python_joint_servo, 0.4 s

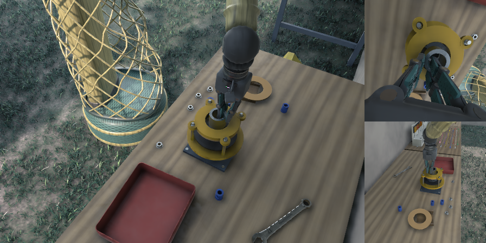R joints 107 5 -55 90 -112 55 29, 651 -696 165, -2 -1 -100, -94 35 2, 15. Torso joints 767. Camera 627 -1288 815, -12 63 -77, 98 18 0
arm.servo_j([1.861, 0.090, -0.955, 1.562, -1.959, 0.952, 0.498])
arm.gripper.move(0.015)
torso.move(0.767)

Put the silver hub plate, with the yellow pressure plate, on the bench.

arm.servo_j([1.903, 0.065, -0.992, 1.578, -2.002, 0.987, 0.522])
arm.gripper.move(0.000)
torso.move(0.768)
